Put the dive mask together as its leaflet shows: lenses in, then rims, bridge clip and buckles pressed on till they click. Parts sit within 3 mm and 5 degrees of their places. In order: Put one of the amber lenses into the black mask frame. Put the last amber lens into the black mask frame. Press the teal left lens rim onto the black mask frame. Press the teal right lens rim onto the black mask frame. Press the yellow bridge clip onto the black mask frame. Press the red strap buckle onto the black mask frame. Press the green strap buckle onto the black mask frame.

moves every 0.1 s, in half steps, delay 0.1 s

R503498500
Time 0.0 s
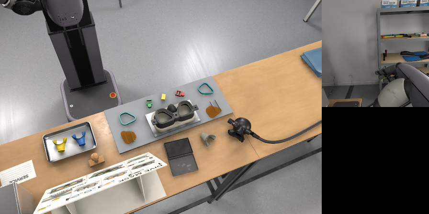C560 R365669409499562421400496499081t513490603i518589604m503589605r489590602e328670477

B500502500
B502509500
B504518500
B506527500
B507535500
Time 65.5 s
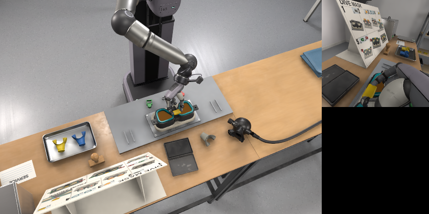C560 R531761397526577441408501461015t513520604i512558605m505537553r492536547e478695452

R501500502
hold
hold
R501504502498498501500
R501508504498496501500
R501512504
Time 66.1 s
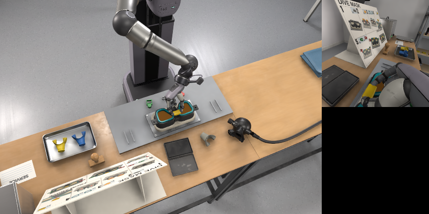C560 R531762397525577441408500460015t513520604i512558605m505537553r492536547e479696452

R500512503
R501510502
R501510502
R501510502
R501510502
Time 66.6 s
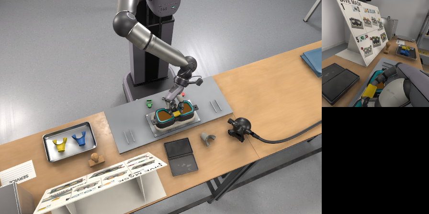C560 R531764397526576441408500460015t513520604i512558605m505537553r492536547e479697452

R501508502
R501508502
hold
R501506502
Rt500514496
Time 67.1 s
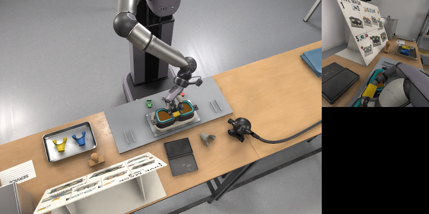C560 R531765397526576440408499460015t513520604i513558605m505537553r492536547e479697452

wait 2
R502502503t500507499i501493499
R502498503t500500501i500500501
Rt500499500i500501500
R502496503t500497500i500502500
R502486503500504500500t500496499i500503499
R504474505503512500500t500501500i500498500
R508462514506530498500t500501500i500498500
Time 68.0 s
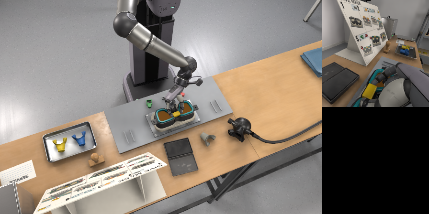C560 R531763397524577441408500462020t513517604i513561605m505537553r492536547e480697452

R514460525510550497500i500499500m500499504r500499504
R520464540514568492500m500500505
R523474550519578486500i500501500m500500505r500500505
R524484559520584480500m500500505r500499505e570498510
R524492562519586476500m500500504e569486516
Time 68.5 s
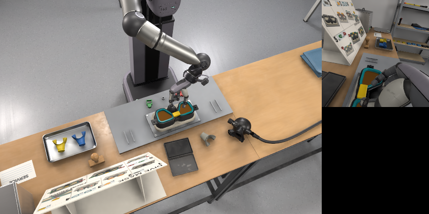C560 R533758404505582442400508504018t513518604i513560605m505537559r492535553e490697452

R525496564516588475500m500499503r500499503e563486518
R526502565514588475500m500500502e555490517
R528508564512590479500e548504514
R527512562509592486500e550512513
R527516560510592493500e554524512
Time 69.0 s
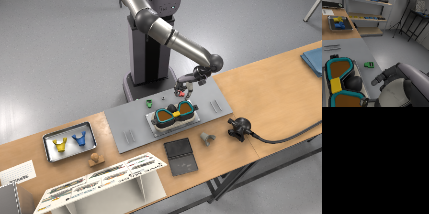C560 R538759417486587453423520560018t513518604i513560605m505536562r492534555e501695455

R528522554510592500500
R527526550514590505500
R526532545518590507500
R523538538520590507500
R518544531522590506500
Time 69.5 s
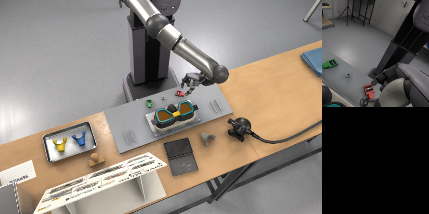C560 R542764427462590478472511595018t513518604i513560605m505536562r492534555e511707457

R512548523521588502500e532584513
R506550515516584498500
R502544506510572497500
R498536501505556496500
R499524498503536498500
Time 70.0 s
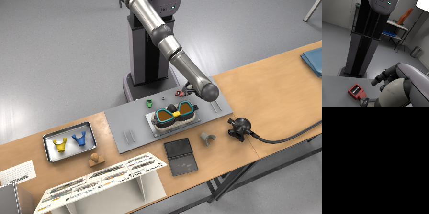C560 R543774430459591511527500596018t513518604i513560605m505536562r492534555e514720459

R499512498
hold
hold
hold
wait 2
R496510508
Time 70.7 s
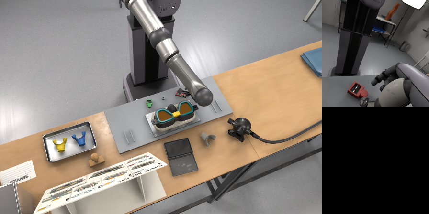C560 R543775430460591514533499595018t513518604i513560605m505536562r492534555e513722459

R493522510497498500500
R491530512
R493530510497496500500
R496524508
R498518507
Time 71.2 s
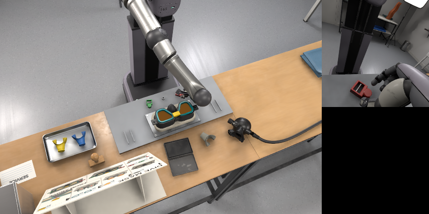C560 R542780431460591512531501595018t513518604i513560605m505536562r492534555e509721456

hold
hold
hold
hold
Rt500504500i500495500
hold
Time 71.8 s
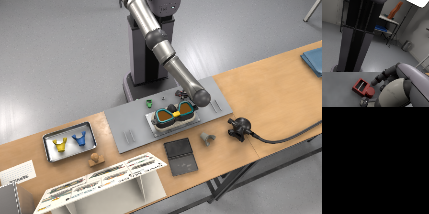C560 R542782432460591512531501595017t513519604i513560605m505536562r492534555e509721456

Rt500504500i500495500
Rt499504500i500495500
Rt499504500i500495500
Rt500504500i501495500
Rt500504500i500494500
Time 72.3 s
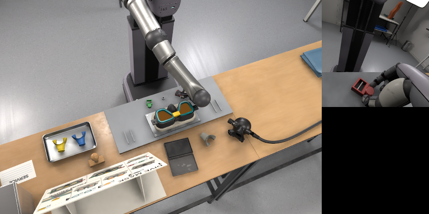C560 R542782432460591512531501595008t512525604i513553606m505537562r492534555e509721456

Rt500502499i500497499
Rt501506498i501493497m500500499r500500499
Rt501511496i502489495m500500497r500500497
Rt501513496i502489496
Ri502489496m500500497
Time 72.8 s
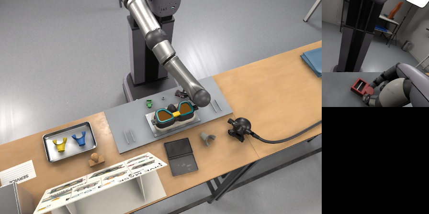C560 R542782432460591512531501595005t513526604i513550605m505537560r492534553e509721456

Rm500500497r500500498
Rr500500498
Rm500500497r500500498
hold
Rm500500498r500500498
Rt502512496m500500498
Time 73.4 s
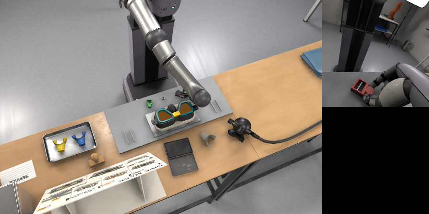C560 R542782432460591512531501595005t512526604i514550605m505537555r492534550e509721456

hold
R500498503m500500498r500501498
hold
hold
R500498503
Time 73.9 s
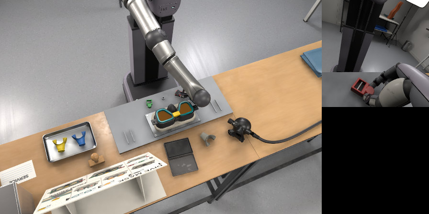C560 R541782432460591512531501595005t513526604i513550605m505537553r492535547e509721456

Rm500501499r499501499
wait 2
R501488504500494500500
R499478506500486500500
R500470507501466502500
R502470506500446503500
R505468506501428504500
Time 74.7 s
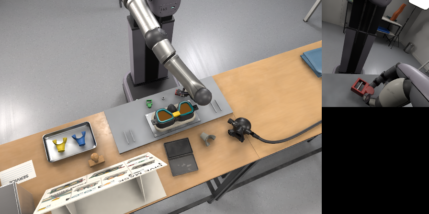C560 R541779432459591508521501598005t513526604i513550605m505538552r491536547e510718457

R505468506500418507500
R505466506500412510500
R506466505497410512500
R505466504495410514500
R507468502494410515500
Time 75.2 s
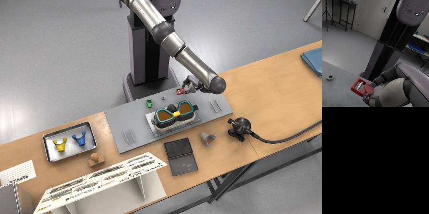C560 R542773432457589484466501594005t513526604i513550605m505538552r491536547e517711460

R506468501491410514500
R506468498490410513500
R506468495488410511500t502512497i502488496
R505470494487410510500
R506472491489412508500
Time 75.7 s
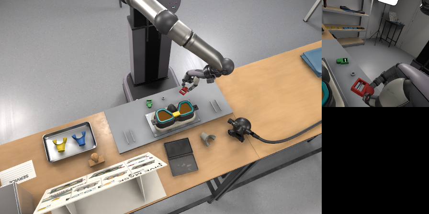C560 R544767430468583454418501557005t513526604i514550605m505538552r491536547e517698462

R506474488489412506500
R505474484492410503500
R506476481494410502500
R505478476496408501500
R505480474498408501500
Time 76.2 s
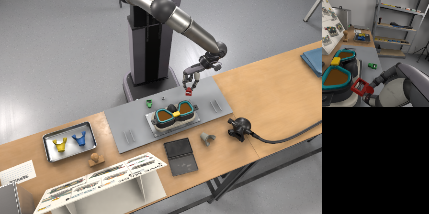C560 R546761426504579438400500494005t513526604i514550605m505538552r491536546e511684464

R507482472503408500500
R506484471505410504500
R506486468508410504500
R508488467509410506500
R508492464509410508500
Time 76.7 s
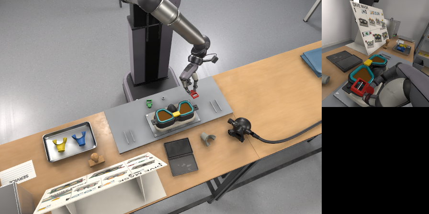C560 R548759420534580451418499442005t513526604i514550605m505538552r491536546e496675463

R510494463508410511500
R509496461507410512500
R509500461505408514500
R509504461504408512500
R509510461501410512500
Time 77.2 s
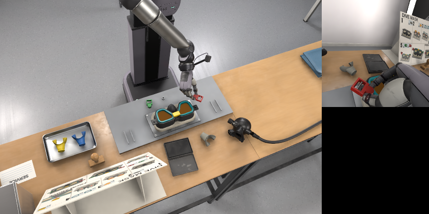C560 R551759414548586482467499406005t513526604i514550605m505538552r491536546e482674462

R508516467500412510500
R506520471499416508500
R504520479499428506500
R505518486500442503500
R502510493500464500500
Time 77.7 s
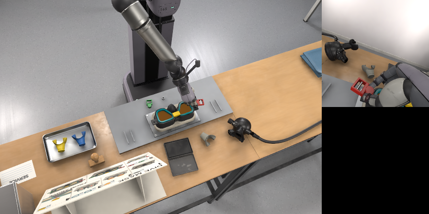C560 R552763408545589511526499403005t513526604i514550605m505538552r491536546e480677460

hold
hold
hold
hold
hold
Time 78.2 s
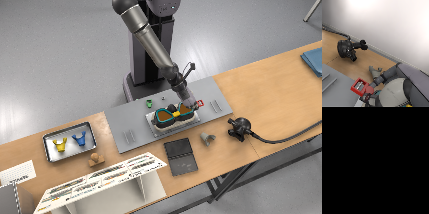C560 R552763407544589515533499406005t513526604i514550605m505538552r491536546e479678459

hold
hold
R504498502
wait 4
R503504500498494501500
R502510499497490502500
R502512499
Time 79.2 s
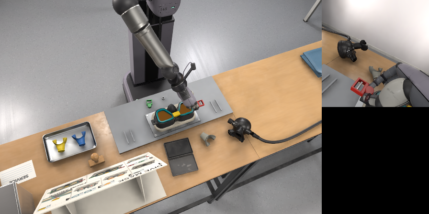C560 R552764407544589515534499406005t513526604i514550605m505538552r491536546e480679459

R503512500
R501512502498498501500
R501510502
R501510502
R501510502
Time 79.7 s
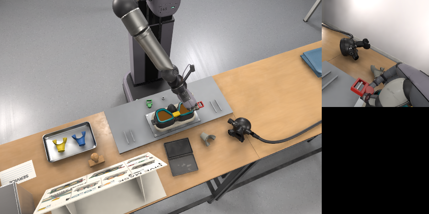C560 R552766407542589515537498407005t513526604i514550605m505538552r491536546e479681458

R501510502
R501508502
hold
R502506503
hold
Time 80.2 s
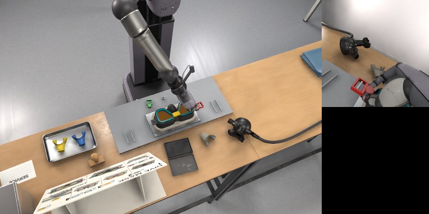C560 R552767407542589515537498407005t514526604i514550605m505538552r491536546e479682457

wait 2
R501502502t500507498i500494498
R501498502t500499500i500499500
Rt500498500i500501500
R501496502t500497500i500503500
R500484503500504500500t500497500i500504500
R496470505502512499500t500501500i500500499
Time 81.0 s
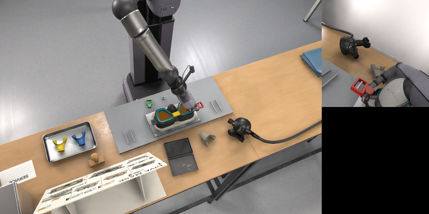C560 R552767407542589515537498407010t514523604i514553605m505538552r491536546e479681458

R481456512502530496500t500495500i500507500m500499503r500499503
R462450516503552490500m500498506r501498505
R439458525504570485500t499495500i499506500m500499507r501498506
R419468533503582480500m500500505r500499505
R407482536500586477500i499501500m500500504r500500504
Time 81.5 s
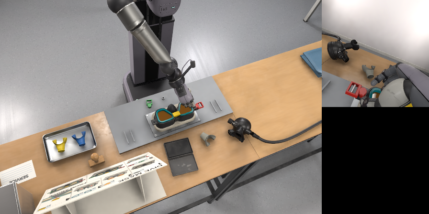C560 R546760409550587504510499400017t513519604i513560605m505536559r492534552e468677461

R404492539496588475500m500500503
R405504540494590479500
R408512541494592482500e466530495
R410522540494592489500e496526488
R411530538496594495500e520524480
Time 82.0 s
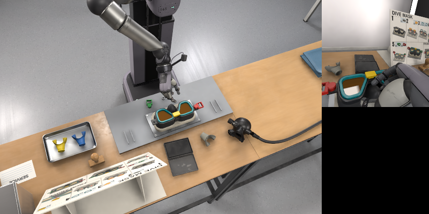C560 R528759415554579470452500413018t513518604i512561605m505536562r492534555e456683461

R415540536501594502500e538526474
R419548533505594504500
R428558527505592504500
R437564519504588502500
R452560509501574502500
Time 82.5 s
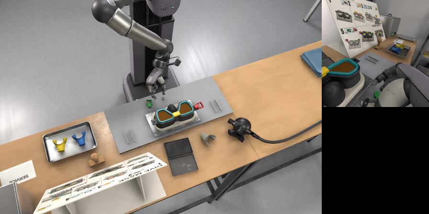C560 R510768420527579445409501458018t513518604i512561605m505536562r492534555e464689456

R467550502500560503500
R482532499498538501500
hold
R498506501500508500500
hold
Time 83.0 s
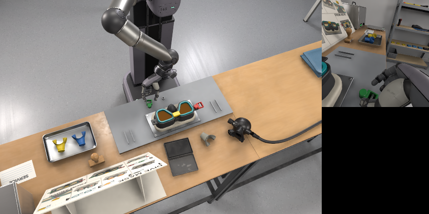C560 R504776420508579439401501489018t513518604i512561605m505536562r492534555e469695453

hold
hold
R500512493
R496522485498502501500
R496530481
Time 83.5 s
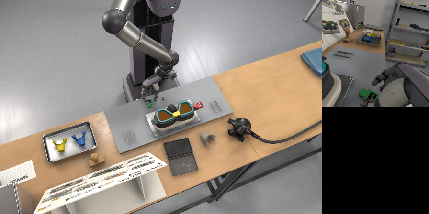C560 R504778418507579439401500490018t513518604i512561605m505536562r492534555e470696453

R497528482498502501500
R499522488
R499516496
R500510500
hold
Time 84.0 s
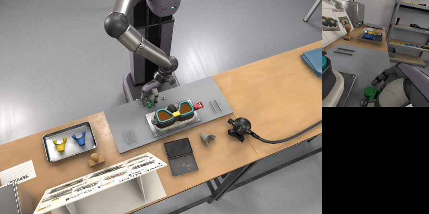C560 R503782416506579439400500490018t513518604i512561605m505536562r492534555e471699452

hold
R501500502
Rt500504500i500496500
hold
Rt500504500i500495500
Rt499504500i500495500
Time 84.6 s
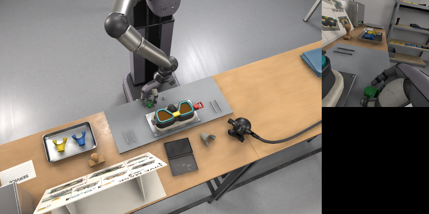C560 R503782416506579438400500490014t513521604i513559606m505536562r492534555e471699452

Ri500494500
Rt499504500i500493499
Rt500503500i500492499
Rt500504500i500493500
Rt500504500
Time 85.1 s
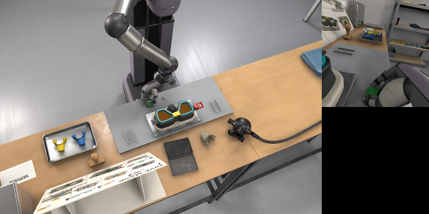C560 R503782416506579439400500490007t513525604i513552606m506536562r492534555e471699452

Rt500502499i500497499
Rt500508498i501493497m500500498r500500499
R502502499501502502500t501513496i502488495m500500497r500500497
Rt501514495i502488495
Rt501515495i502488496m500500497
R500500500r500500498
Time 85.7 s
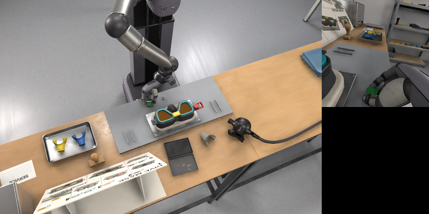C560 R503782416505579439400500491005t513526604i513550605m506537559r492534552e472699452

Rt501514496m500500497r500500498
R501492502500496500500i502487495r500500498
R501480502500490500500
R500466497500476500500t501512496i502489496m500500498r500500498
R500452493498458501500t500507498i501494498m500500498
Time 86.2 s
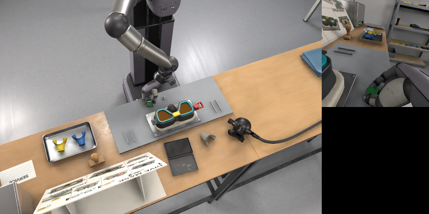C560 R503780416508579439401500486004t513527604i513550605m506537556r492534550e470697452

R498446487497438500500t500506499i501495499r500501499
R498440477497424500500m500501499
R500440470497414500500i501494498r500501500e389458555
R503442463497410500500r500501500
R503446458497408500500
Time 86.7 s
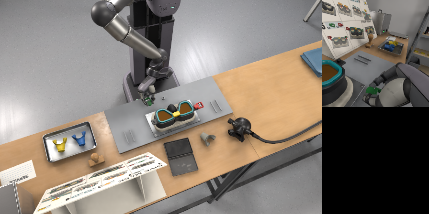C560 R504770412533578447415500447006t513526605i513551605m506538554r492535549e453688461

R506448451497408500500t501508498i501493498
R508454444498408501500t501509497i501491497r500501499
R509460438500408503500t501511497i501490497m500500499
R510466433501408504500t502512496i502489496
R512474429499408506500t502513496i502487496
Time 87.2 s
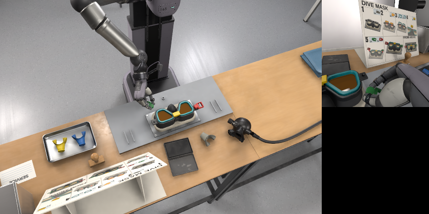C560 R506762402557579476462499408005t513527604i513551605m506538554r492536548e440684470

R513484430498410507500t502514495i502486495r500500499
R514500435498412507500
R513514448499422506500
R510522463501434504500t501513496
R507522480500454503500
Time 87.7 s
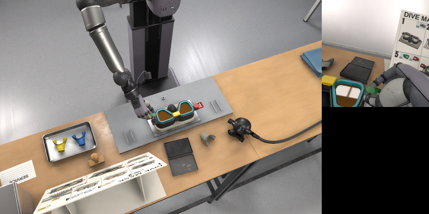C560 R508761390558581510519498402004t513527604i513551605m506538553r492536547e449687463

Rt501511497i502488496
R504506499500488500500t500507498i501492498
R501500502t500505498i501494498
Rm500500501r500500501
R501498502
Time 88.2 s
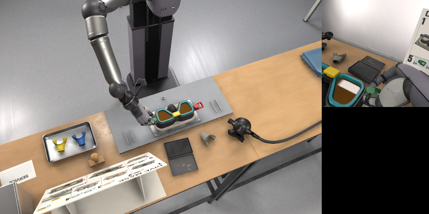C560 R508764389555582519535499406006t513526604i513551605m506538553r492536547e451691460

hold
R502500503497500500500
R502504503
R500506503
R500510503498500501500
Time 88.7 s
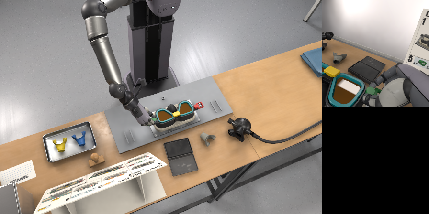C560 R508764389555582518535498406006t513526604i513551605m506538554r492536548e451691460

R500510503
R501510502
R501510502
R501510502
R501508502
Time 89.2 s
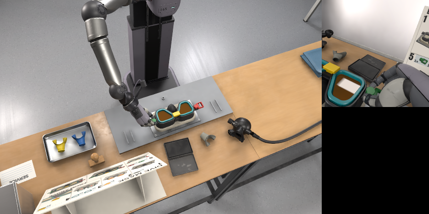C560 R508767389554582518535498406006t513526604i513551605m506538554r492536548e451693460

R501508502
hold
R501506502t501507498m500500501r500499501
Rt500509498i501492498
Rt500510498i501491497m500500499r500500499
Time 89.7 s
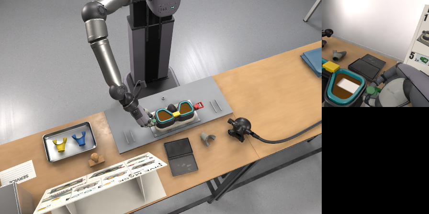C560 R508767389555582518535497406005t514527604i513550605m506538553r492536547e451694459

Rt500511497i501490496
Rt501513496i502488496
Rt501514496i502487496
R501502502t500507498i501493498
R502500503t500499500i500500499
R502498503t500498500i500502500
Rt500497500i500503500
R502488503t500496500i500504500
R501472504500504500500t500496500
